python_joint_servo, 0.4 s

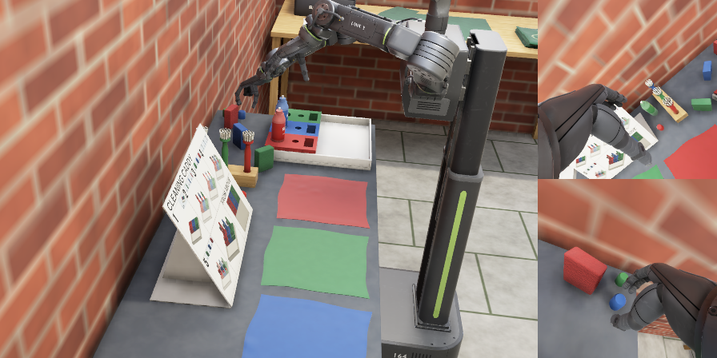R joints 82 41 -101 81 -129 50 -99, 654 -215 63, 5 17 -98, 95 -31 -1, 46, tips 13 10 104, 20 68 106, 5 69 105, -8 33 55, -18 33 50. L joints -2 119 24 116 103 -64 39, 454 315 387, 0 0 -100, -100 0 0, 81, tips 13 10 103, 18 -89 104, 3 -90 105, -11 -90 102, -24 -88 86. Torso joints 758. Base. Camera 292 1920 996, 11 -86 -50, -99 -15 4
right.servo_j([1.426, 0.707, -1.769, 1.405, -2.252, 0.866, -1.736])
right.gripper.move(0.046)
right.move_thumb(0.013, 0.010, 0.104)
right.move_index(0.020, 0.068, 0.106)
right.move_middle(0.005, 0.069, 0.105)
right.move_ring(-0.008, 0.033, 0.055)
right.move_little(-0.018, 0.033, 0.050)
left.servo_j([-0.040, 2.081, 0.425, 2.031, 1.801, -1.120, 0.684])
left.gripper.move(0.081)
left.move_thumb(0.013, 0.010, 0.103)
left.move_index(0.018, -0.089, 0.104)
left.move_middle(0.003, -0.090, 0.105)
left.move_ring(-0.011, -0.090, 0.102)
left.move_little(-0.024, -0.088, 0.086)
torso.move(0.758)
base.move(0.000, 0.000, 0.000)

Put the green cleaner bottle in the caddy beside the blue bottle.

right.servo_j([1.415, 0.624, -1.751, 1.311, -2.305, 1.012, -1.527])
right.gripper.move(0.045)
right.move_thumb(0.013, 0.010, 0.105)
right.move_index(0.020, 0.068, 0.105)
right.move_middle(0.005, 0.068, 0.105)
